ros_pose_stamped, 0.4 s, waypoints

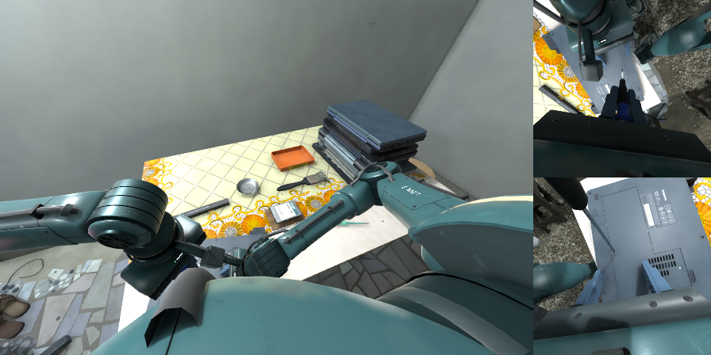R 264 32 39, 15 56 -82, 97 -25 1, 66. L 270 76 191, 1 0 -100, -67 74 0, 17. Base. Head -20 45. Camera 106 -28 573, 66 -24 -71, -34 -94 0
right_pose: {position: {x: 0.2643, y: 0.0319, z: 0.0393}, orientation: {x: -0.752, y: -0.586, z: -0.240, w: 0.182}}
right_gripper: {position: 0.0658}
left_pose: {position: {x: 0.2697, y: 0.0760, z: 0.1913}, orientation: {x: -0.362, y: 0.932, z: 0.001, w: 0.004}}
left_gripper: {position: 0.0166}
base: {forward: 0.0000, left: 0.0000, turn_left: 0.000}
head: {pan: -0.351, tilt: 0.784}

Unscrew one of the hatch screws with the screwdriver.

right_pose: {position: {x: 0.2655, y: 0.0324, z: 0.0376}, orientation: {x: -0.752, y: -0.586, z: -0.242, w: 0.179}}
right_gripper: {position: 0.0657}
left_pose: {position: {x: 0.2710, y: 0.0737, z: 0.1911}, orientation: {x: 0.121, y: 0.993, z: 0.003, w: 0.005}}
left_gripper: {position: 0.0000}
base: {forward: -0.0001, left: 0.0000, turn_left: 0.000}
